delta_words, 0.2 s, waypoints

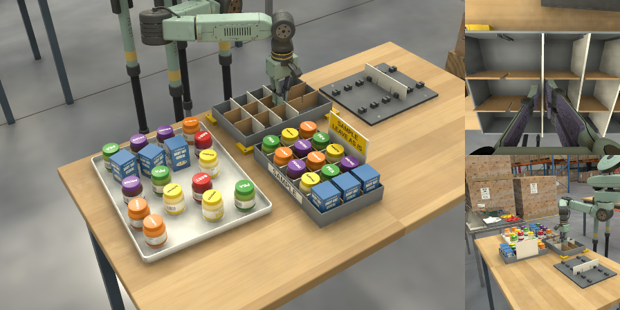R 112 952 1437, 0 100 0, -85 0 -53, 12. Base. Camera 1009, -3 63 78, 100 4 0

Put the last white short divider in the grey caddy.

R right 0 open 2 B500500500
